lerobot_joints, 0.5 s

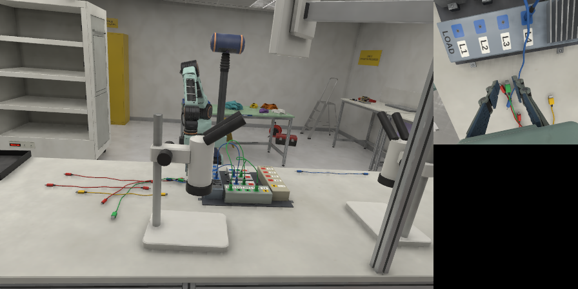R joints 26 38 25 91 -18 56 -91, 561 -83 67, -1 0 -100, 100 9 -1, 36. Torso joints 429. Base. Camera 1801 -111 606, -94 12 -31, 10 99 8
{"j1.pos": 26.0, "j2.pos": 37.8, "j3.pos": 24.6, "j4.pos": 90.8, "j5.pos": -18.2, "j6.pos": 55.9, "j7.pos": -90.7, "grip.pos": 26, "t1.pos": 429.0, "forward.pos": 0.0, "left.pos": 0.0, "turn_left.pos": 0.0}

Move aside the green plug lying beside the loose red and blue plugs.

{"j1.pos": 25.4, "j2.pos": 40.5, "j3.pos": 22.7, "j4.pos": 91.1, "j5.pos": -17.9, "j6.pos": 52.6, "j7.pos": -86.3, "grip.pos": 13, "t1.pos": 429.0, "forward.pos": 0.0, "left.pos": 0.1, "turn_left.pos": 0.0}
